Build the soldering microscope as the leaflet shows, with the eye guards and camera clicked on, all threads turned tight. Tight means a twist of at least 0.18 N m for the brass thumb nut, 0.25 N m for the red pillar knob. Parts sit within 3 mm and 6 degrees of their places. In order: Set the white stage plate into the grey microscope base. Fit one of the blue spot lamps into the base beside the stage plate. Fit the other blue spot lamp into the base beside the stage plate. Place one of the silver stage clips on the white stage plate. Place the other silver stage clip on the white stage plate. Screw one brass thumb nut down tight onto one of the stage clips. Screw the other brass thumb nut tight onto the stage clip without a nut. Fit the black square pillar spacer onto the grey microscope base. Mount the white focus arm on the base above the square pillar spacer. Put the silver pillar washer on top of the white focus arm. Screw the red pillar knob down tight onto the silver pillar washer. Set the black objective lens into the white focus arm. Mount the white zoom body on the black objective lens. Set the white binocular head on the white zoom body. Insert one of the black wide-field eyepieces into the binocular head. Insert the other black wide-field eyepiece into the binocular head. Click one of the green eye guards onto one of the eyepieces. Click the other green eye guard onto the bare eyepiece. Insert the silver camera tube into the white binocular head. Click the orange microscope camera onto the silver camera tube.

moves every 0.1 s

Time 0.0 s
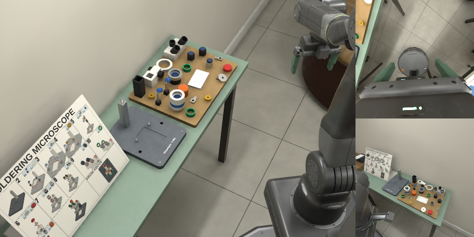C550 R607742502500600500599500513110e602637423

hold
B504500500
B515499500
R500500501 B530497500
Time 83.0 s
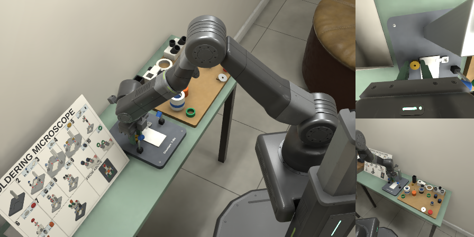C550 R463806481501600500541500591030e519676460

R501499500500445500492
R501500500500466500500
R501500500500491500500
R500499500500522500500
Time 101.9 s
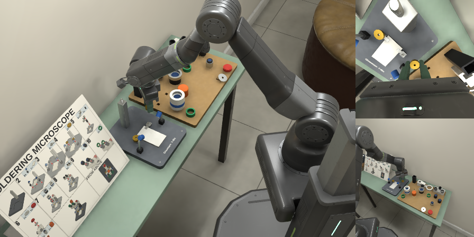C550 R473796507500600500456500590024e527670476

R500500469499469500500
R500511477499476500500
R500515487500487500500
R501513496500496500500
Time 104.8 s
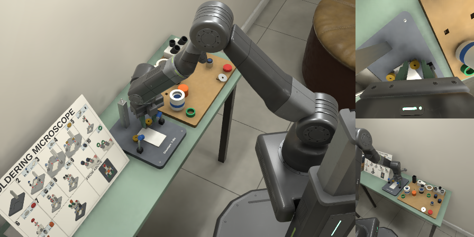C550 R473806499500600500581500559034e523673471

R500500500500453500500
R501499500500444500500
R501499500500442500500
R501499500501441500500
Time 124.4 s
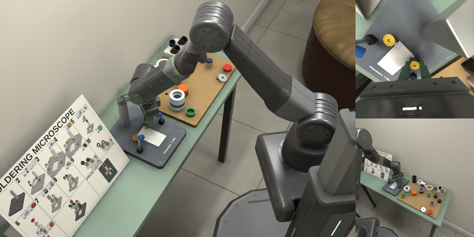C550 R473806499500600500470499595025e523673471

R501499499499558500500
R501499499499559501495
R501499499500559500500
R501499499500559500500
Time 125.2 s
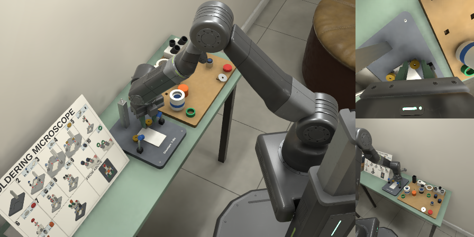C550 R473806499499600501580500559031e523673471

R500500500500454499500
R500500500500443500500
R501499500500441500500
R501499500500442500500
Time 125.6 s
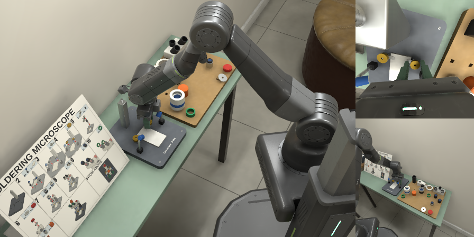C550 R473806499500600500509500600030e523673471

R501499500500442500500
R501499500501441500500
R501499500501445500492
R501500500500466500500
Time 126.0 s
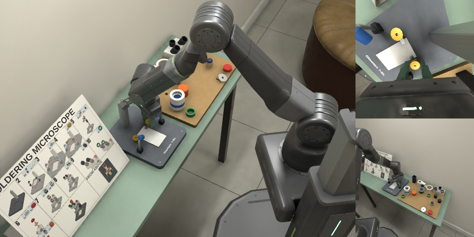C550 R473806499500600500433500575030e523673471

R501500500500487500500
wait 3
R501499499500500500496
hold
hold
R501499499500525500500
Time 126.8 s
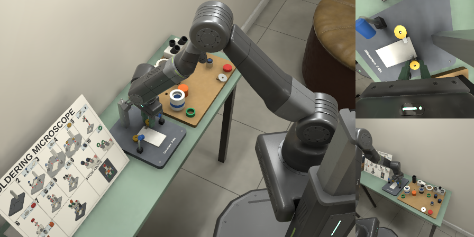C550 R473806499500600500429500571025e523673471

R501499499500550500500
R501499499500558500500
R501499499500559500500
R501499499499559501500
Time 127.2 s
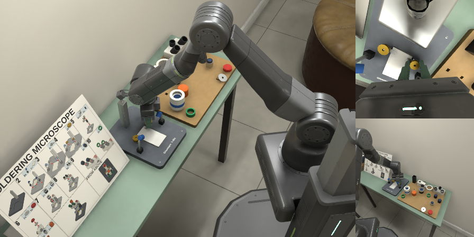C550 R473806499500600501502499600025e523674471

R501499499499559501500
R501499499499559500500
R501499499499555500510
R501499499500536500505
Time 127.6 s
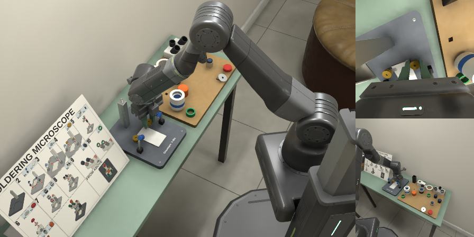C550 R473806499500600500577500563025e523674471

R501499499500510500500
R501499499500478500500
R501499499500454500500
R500499500500444500500
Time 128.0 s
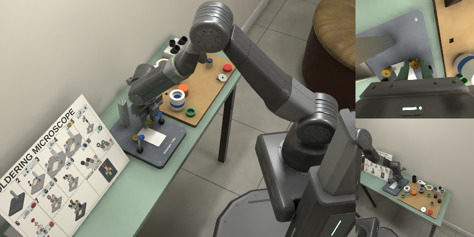C550 R473806499500600500560500580030e523673471

R500499500500442500500
R501499500500441500500
R501499500500441500500
R501499500501441500500
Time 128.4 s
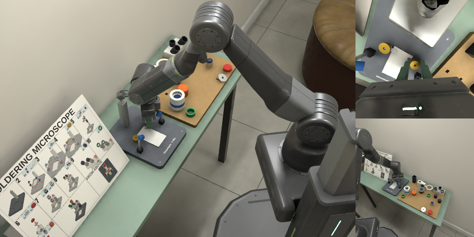C550 R473806499500600500476500597030e523673471

R501500500501446500492
R501499500500466500500
R501499500500491500500
R501499500500522500500
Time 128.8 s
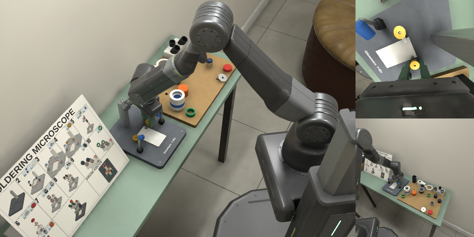C550 R473806499500600500431500573025e523673471

R501499499500547500500
R501499499500557500500
R501499499500558500496
R501499499499559501500
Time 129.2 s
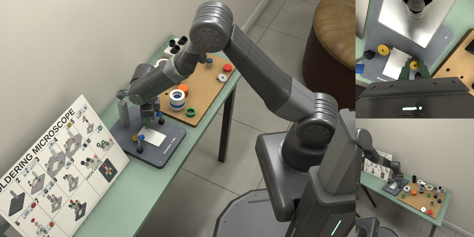C550 R473806499500600501503499600024e523674471

R501499499499559501500
R501499499499558500500
R501499499499554500510
R501499499500535500505
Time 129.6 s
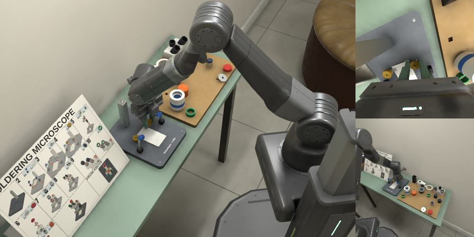C550 R473806499500600500571500570024e523673471

R501499499500509500500
R501499499499478500500
R501499500500454500500
R501499500500443500500
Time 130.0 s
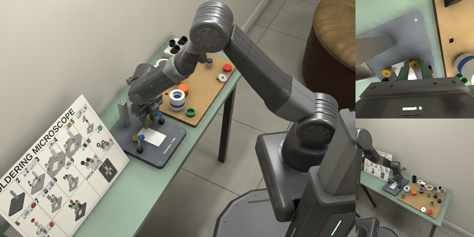C550 R473806499500600500560500580029e523673471

R500499499500441500500
R500499500500442500500
R501500500500442500500
R501500500501441500500
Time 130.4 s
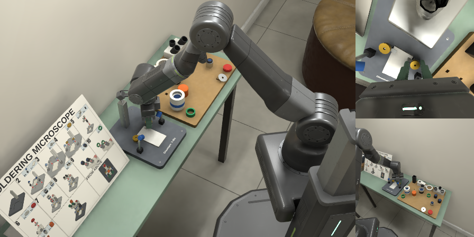C550 R473806499500600500476500597029e523673471

R501499500501445500492
R501499500500465500500
R501499500500487500500
hold
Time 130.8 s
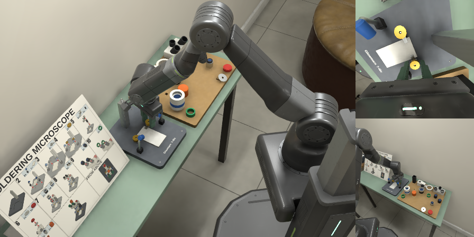C550 R473806499500600500430500571029e523673471

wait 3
R501499500500500500495
hold
hold
R501499499500525500500
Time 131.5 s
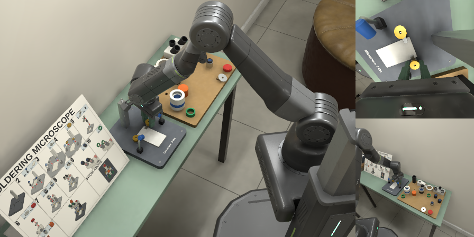C550 R473806499500600500433500574025e523673471

R501499499500550500500
R501499499500558500500
R501499499499558501500
R501499499499558501500
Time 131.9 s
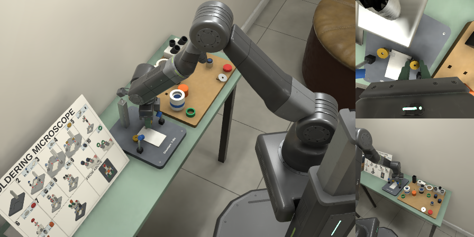C550 R473806499499600500514500599025e523673471

R501499499500559500500
R501499499499559500500
R501499499499555500510
R501499499500535500505
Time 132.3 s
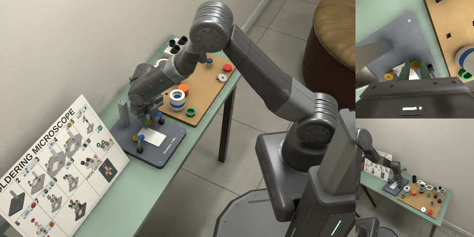C550 R473806499500600500582500557025e523674471

R501499499500509500500
R501499499500478500500
R501500500500453500500
R501500500500443500500
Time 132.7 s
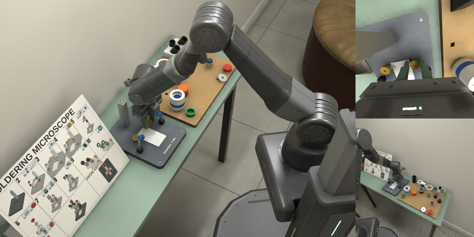C550 R473806499500600500551500586030e523673471

R500499500500442500500
R500499500500441500500
R501499500500441500500
R501499500500442500500
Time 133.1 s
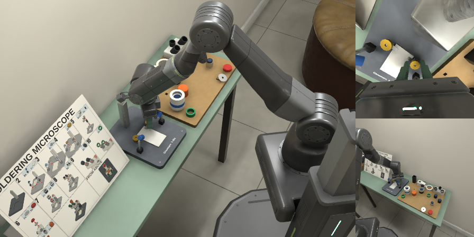C550 R473806499500600500465500594030e523673471

R501499500501446500492
R501500500501465500500
R501500500500491500500
R501499500500522500500
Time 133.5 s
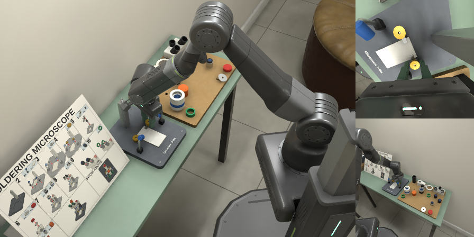C550 R473806499500600500435500576025e523674471

R501499500500546500500
R501499499499557500500
R501499499499559501500
R501499499500559501495
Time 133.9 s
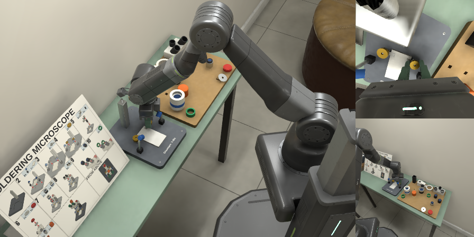C550 R473806499499600500514500599025e523673471

R501499499500558500500
R501499499499558500500
R501499499499555500510
R501499499499535500505
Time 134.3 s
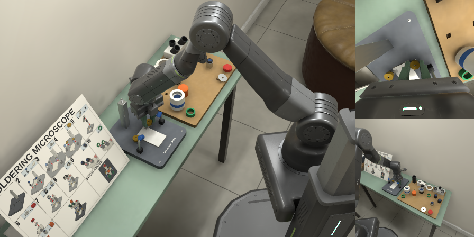C550 R473806499500600500582500557025e523674471

R501499499500509500500
R501499499500478500500
R501499500500453500500
R501499500500442500500
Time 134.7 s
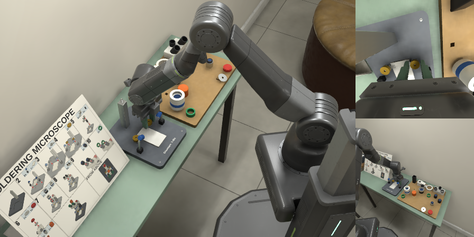C550 R473806499500600500551500586030e523674471

R500499500500441500500
R500499500500441500500
R501499500500441500500
R501499500500441500500
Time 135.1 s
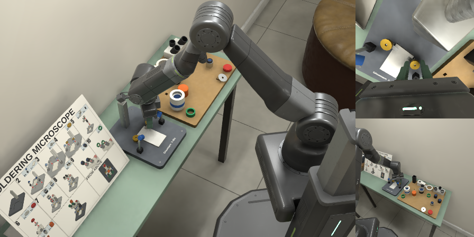C550 R473806499500600500464500593030e523673471

R501499500501445500485
R501500500501466500500
hold
hold
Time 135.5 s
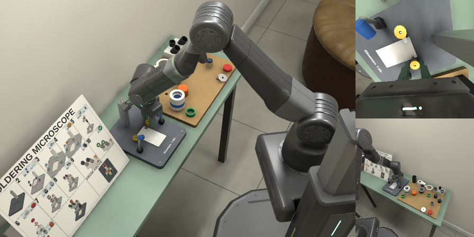C550 R473806499500600501430499571024e523673471

R501499500500500500500
R501499499
R501499499500504500500
R501499499499525500500
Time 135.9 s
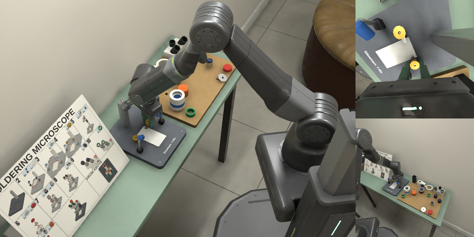C550 R473806499500600501435499576024e523673471

R501499499499547500500
R501499499500557500500
R501499499500558500500
R501499499499559501500
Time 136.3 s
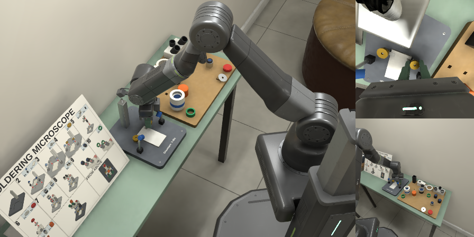C550 R473806499500600501513499599024e523674471

R501499499499556501500
R501499499499535500500
R501499499500513500500
hold
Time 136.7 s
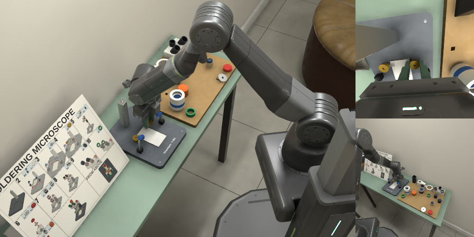C550 R473806499500600500552500585024e523673471

hold
R501499499500501500510
R501499499500501500505
hold
hold
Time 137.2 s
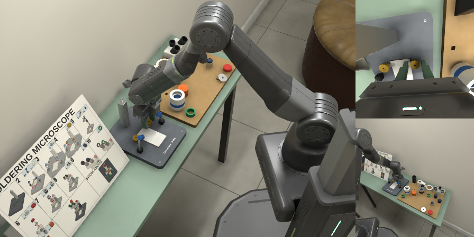C550 R473806499500600500553500585034e523673471

R500499500
hold
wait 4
R501500501
hold
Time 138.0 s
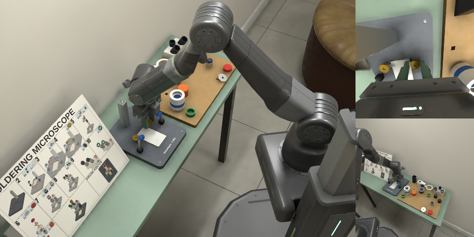C550 R473806499500600500553500585029e523674471

hold
hold
R501494500
R501487501500500500518
R500476505
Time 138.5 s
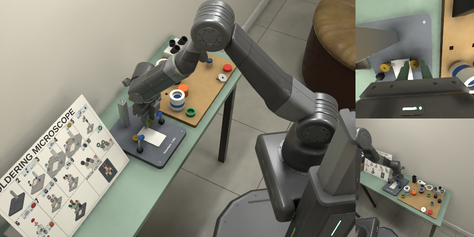C550 R473803499500600500553500585029e524672471

R498469512
R494471526
R491477538
R489481544
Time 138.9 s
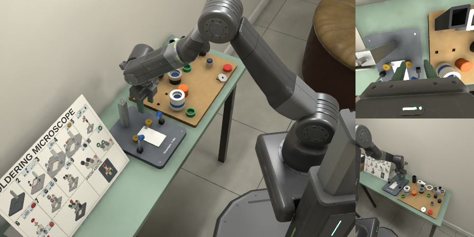C550 R470791510500600500553500585047e528669475

R489482544
R489483544500499500500
R490484544
R491489540
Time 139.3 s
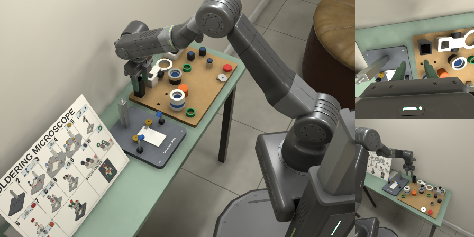C550 R465784530500600500552500585047e528673485

R492495533
R495503519
R499508506
R501506500
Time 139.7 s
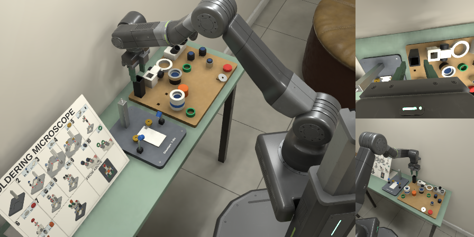C550 R463785539500600500552500585047e526678490

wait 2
R501499499
hold
R501499498
hold
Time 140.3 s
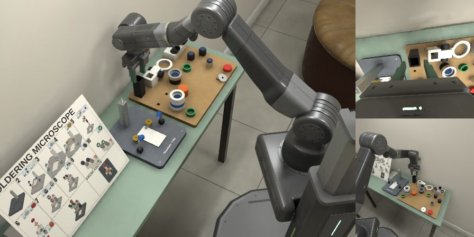C550 R463786539500600500552500585047e525678490

hold
hold
R501500499500498500500
R500503499500497500500
R500510500500496500500
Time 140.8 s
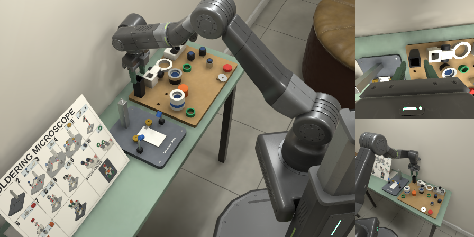C550 R462787539500600500550500587047e525679490

R500515500500496500500
R501514499
R501510499
R501505499
